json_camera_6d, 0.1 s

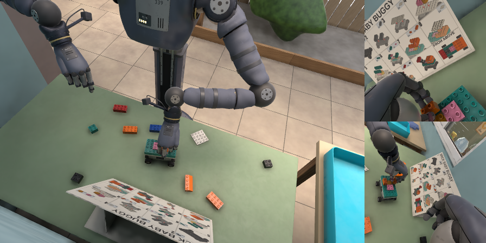R -319 -126 741, -8 59 80, 62 66 -43, 28, tips 15 17 124, 15 76 126, 7 44 74, -10 40 66, -21 39 59. L -71 110 875, -6 59 80, 18 -78 59, 10, tips 15 -33 124, 24 -59 125, 6 -58 126, -10 -42 56, -22 -42 51. Base. Camera 883, 8 -58 -81
{"right": {"position": [-0.319, -0.126, 0.741], "rotation": [0.781, -0.464, 0.418, 0.620, 0.659, -0.426], "gripper": 0.028, "thumb": [0.015, 0.017, 0.124], "index": [0.015, 0.076, 0.126], "middle": [0.007, 0.044, 0.074], "ring": [-0.010, 0.040, 0.066], "little": [-0.021, 0.039, 0.059]}, "left": {"position": [-0.071, 0.110, 0.875], "rotation": [-0.982, -0.181, 0.061, 0.181, -0.783, 0.595], "gripper": 0.010, "thumb": [0.015, -0.033, 0.124], "index": [0.024, -0.059, 0.125], "middle": [0.006, -0.058, 0.126], "ring": [-0.010, -0.042, 0.056], "little": [-0.022, -0.042, 0.051]}, "base": [0.000, 0.000, 0.000]}

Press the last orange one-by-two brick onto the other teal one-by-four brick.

{"right": {"position": [-0.319, -0.126, 0.741], "rotation": [0.781, -0.464, 0.418, 0.620, 0.659, -0.426], "gripper": 0.029, "thumb": [0.015, 0.016, 0.124], "index": [0.015, 0.077, 0.126], "middle": [0.007, 0.044, 0.074], "ring": [-0.010, 0.040, 0.066], "little": [-0.021, 0.039, 0.059]}, "left": {"position": [-0.071, 0.113, 0.878], "rotation": [-0.980, -0.188, 0.062, 0.188, -0.779, 0.598], "gripper": 0.000, "thumb": [0.017, -0.052, 0.118], "index": [0.022, -0.050, 0.122], "middle": [0.006, -0.048, 0.121], "ring": [-0.010, -0.042, 0.056], "little": [-0.022, -0.042, 0.051]}, "base": [0.000, 0.000, 0.000]}
